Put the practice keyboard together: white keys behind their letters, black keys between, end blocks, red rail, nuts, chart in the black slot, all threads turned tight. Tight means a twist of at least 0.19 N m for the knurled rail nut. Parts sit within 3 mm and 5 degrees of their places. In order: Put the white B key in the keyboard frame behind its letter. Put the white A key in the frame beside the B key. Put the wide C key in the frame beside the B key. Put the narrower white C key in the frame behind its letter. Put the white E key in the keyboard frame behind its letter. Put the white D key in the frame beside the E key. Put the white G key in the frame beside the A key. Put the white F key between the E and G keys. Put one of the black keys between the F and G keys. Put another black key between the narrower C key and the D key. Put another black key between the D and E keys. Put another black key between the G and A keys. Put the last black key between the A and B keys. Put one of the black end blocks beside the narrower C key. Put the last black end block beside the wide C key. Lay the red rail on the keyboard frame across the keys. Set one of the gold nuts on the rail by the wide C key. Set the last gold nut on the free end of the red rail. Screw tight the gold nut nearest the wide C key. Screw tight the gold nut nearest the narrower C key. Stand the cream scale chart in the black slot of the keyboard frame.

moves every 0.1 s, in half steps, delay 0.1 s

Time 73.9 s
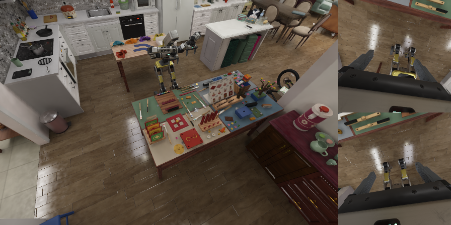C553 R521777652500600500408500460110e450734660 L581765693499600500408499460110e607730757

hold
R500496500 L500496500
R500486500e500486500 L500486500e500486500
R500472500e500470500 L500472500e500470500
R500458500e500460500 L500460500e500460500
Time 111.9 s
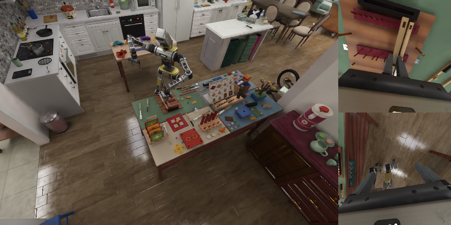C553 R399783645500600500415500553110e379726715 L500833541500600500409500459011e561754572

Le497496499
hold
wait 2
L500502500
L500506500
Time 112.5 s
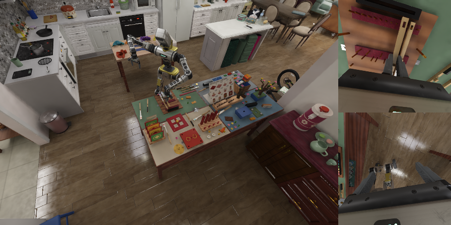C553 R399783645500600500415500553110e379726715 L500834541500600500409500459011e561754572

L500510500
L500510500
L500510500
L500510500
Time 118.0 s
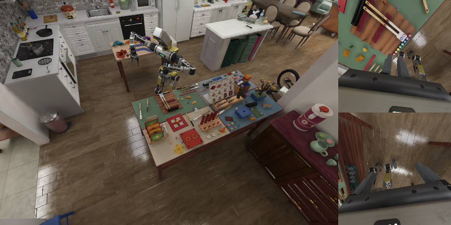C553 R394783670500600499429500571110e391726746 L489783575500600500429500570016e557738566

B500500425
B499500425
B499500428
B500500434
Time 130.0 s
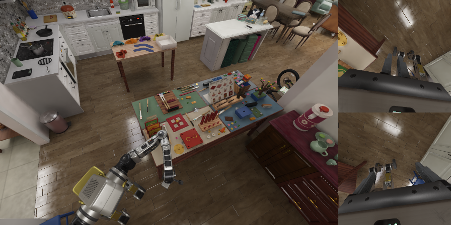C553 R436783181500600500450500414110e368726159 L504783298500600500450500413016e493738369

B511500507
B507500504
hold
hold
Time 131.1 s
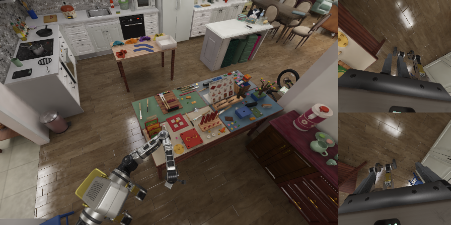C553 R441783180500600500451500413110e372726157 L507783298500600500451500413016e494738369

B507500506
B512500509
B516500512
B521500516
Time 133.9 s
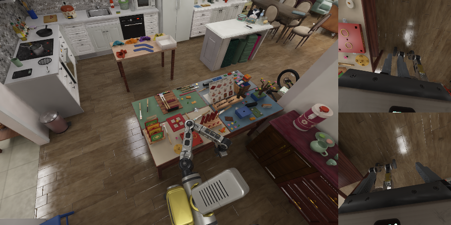C553 R646783227500600500529500404110e622726164 L607783356500600500529500404016e548739397

B574503557
B573504556
B572504555
B571504554
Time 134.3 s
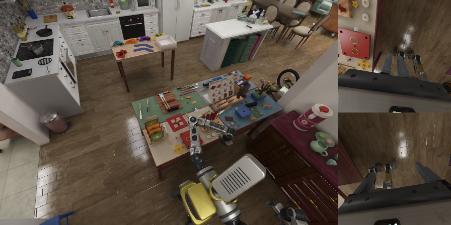C553 R682783257500600500545500411110e668726191 L621783378500600500545500411016e556739408

B569503553
B567503552
B565503550
B563503548
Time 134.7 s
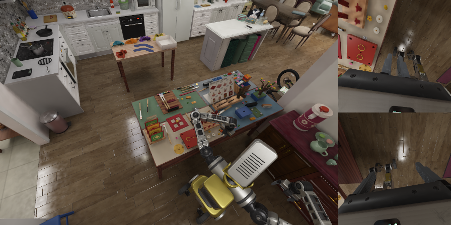C553 R710783291500600500559500419110e706726223 L630783400500600500559500419016e561739420

B561503547
B558502545
B555502542
B553502540
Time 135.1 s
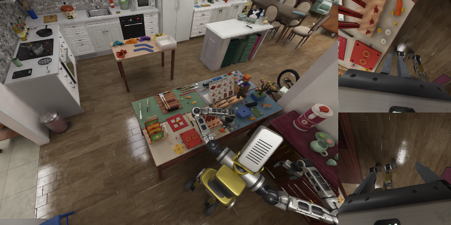C553 R729783324500600500570500428110e735726256 L635783421500600500570500429016e563739430

B550502538
L500500500 B546501536
B542501533
B539501530
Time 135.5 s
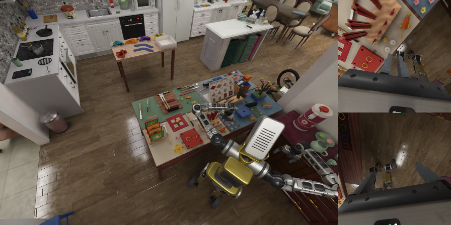C553 R741783352500600500578500437110e754726284 L636783438500600500578500437016e565739438

B535501527
B531501524
B527501521
B524500517
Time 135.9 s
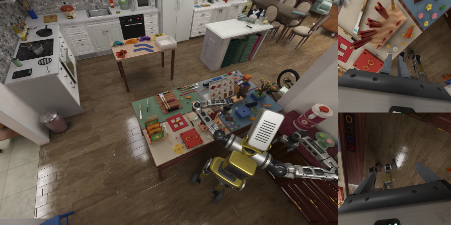C553 R748783373500600500582500443110e766726305 L636783449500600500583500444016e565739444

R501500497 L502500499 B519500514
B515500512
B511500509
B506500505
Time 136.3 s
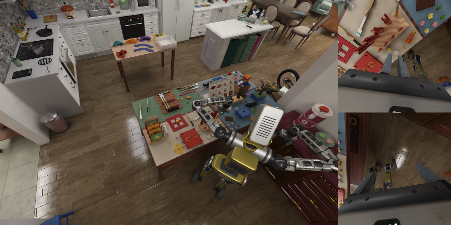C553 R751783384500600500585500447110e771726315 L636783456500600500585500447016e565738447

hold
hold
hold
hold
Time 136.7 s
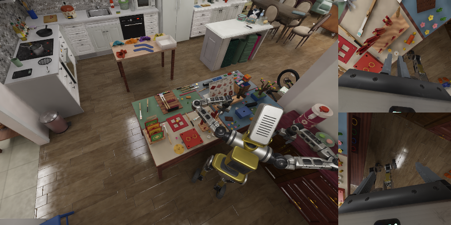C553 R751783385500600500585500447110e771726315 L636783456500600500585500448016e565738447

L499500503500500500505
L496502509500502500500
L490506522500506500500
L483510545500512500500
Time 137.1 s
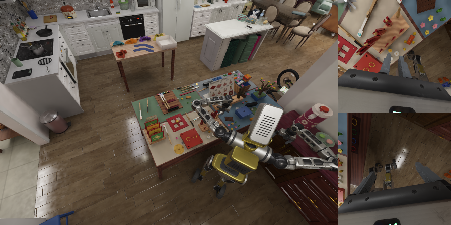C553 R751783385500600500585500447110e771726315 L636784458500600500584500446021e565739447

L476514566500516500500
L470518581500518500500
L466520591500522500500
L464522596500524500500
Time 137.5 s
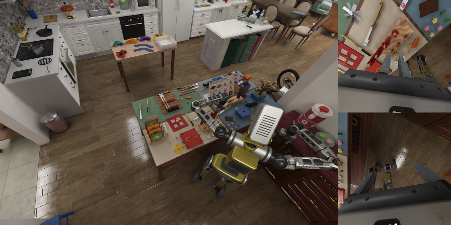C553 R751783385500600500585500447110e771726315 L630787473500600500577500436021e563742446

L464522596501524502500
L466522595501524502500
L465526593502522499500e524498516
L469544584502520499500
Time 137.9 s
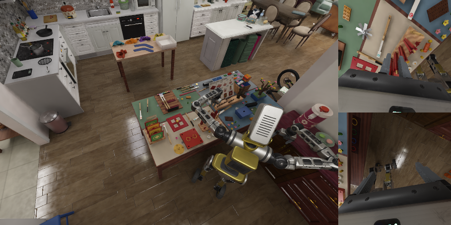C553 R751783385500600501585500447110e771726315 L622792494500600499564499423021e567743449

L476562568503518501500
L485584542501512502500
L495598519
L499604505
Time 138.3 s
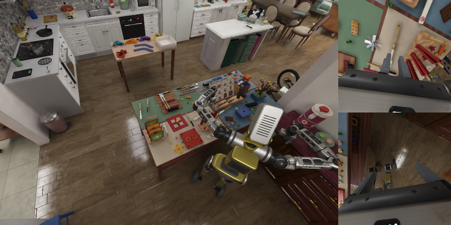C553 R751783385500600500585500447110e771726315 L617807506500600499556500417021e571747452

L501602502502500499500
L500594500e514524508
L500582500
L502558499
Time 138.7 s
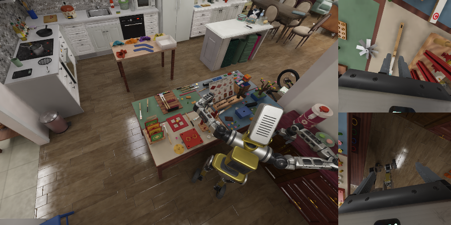C553 R751783385500600500585500447110e771726315 L617829507500600500556500417021e574753453

L502536499
L500516500
hold
hold
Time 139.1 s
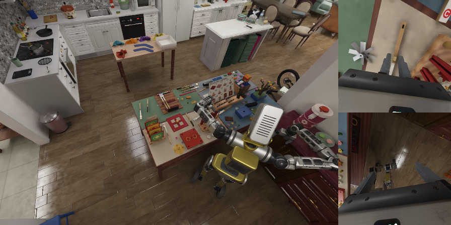C553 R751783385500600500585500447110e771726315 L617836506500600500556500417021e575755453

hold
hold
L502502496
L504508491
L502520492
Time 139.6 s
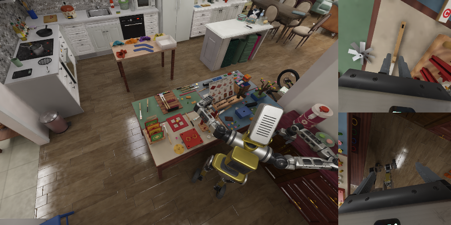C553 R751783385500600500585500447110e771726315 L618837506500600500556500417021e575756453

L501530495
L501534497
L500534500
L501532502
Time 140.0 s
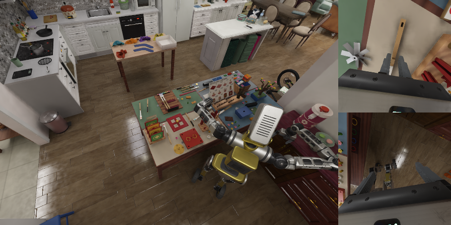C553 R751783385500600500585500447110e771726315 L618844505500600500556500417021e576758454

L502532499
L500526500
L500518500
L501508502
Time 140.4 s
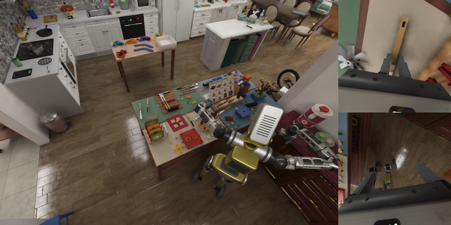C553 R751783385500600500585500447110e771726315 L618849505500600500556500417021e578761454

L500502500
hold
L499500498500500500479
hold
hold
